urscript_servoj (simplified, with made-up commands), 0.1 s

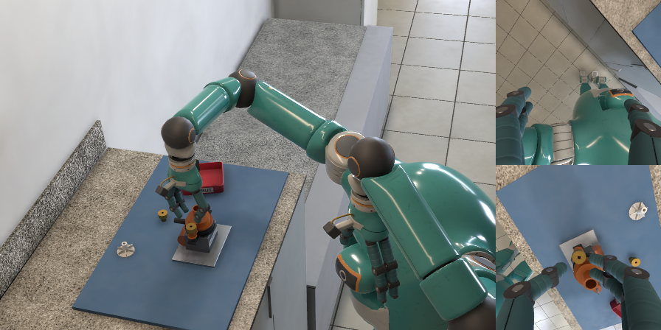R joints 93 89 -59 109 107 -100 106, 416 -330 1084, 0 0 -100, 48 -88 0, 31, tips 0 -25 145, 12 23 147, -12 23 147. L joints 138 75 -60 110 -36 116 -5, 247 177 1300, 0 0 -100, 0 -100 0, 126, tips 0 75 145, 12 -74 147, -12 -74 147. Torso joints 465. Base. Camera 763 991 2288, -28 -73 -62, -91 40 -6
right: servoj([1.6179, 1.5574, -1.0237, 1.9098, 1.8751, -1.7493, 1.8567])
right: rq_move(193)
right: set_thumb([0.000, -0.025, 0.145])
right: set_index([0.012, 0.023, 0.147])
right: set_middle([-0.012, 0.023, 0.147])
left: servoj([2.4104, 1.3022, -1.0410, 1.9245, -0.6253, 2.0176, -0.0849])
left: rq_move(0)
left: set_thumb([0.000, 0.075, 0.145])
left: set_index([0.012, -0.074, 0.147])
left: set_middle([-0.012, -0.074, 0.147])
set_torso([0.465])
set_base([0.000, 0.000, 0.0000])

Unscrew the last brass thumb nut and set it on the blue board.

right: servoj([1.6175, 1.5567, -1.0235, 1.9089, 1.8739, -1.7501, 1.8598])
right: rq_move(192)
right: set_middle([-0.012, 0.024, 0.147])
left: servoj([2.4095, 1.3026, -1.0413, 1.9247, -0.6256, 2.0171, -0.0856])
set_base([0.000, 0.000, 0.0002])
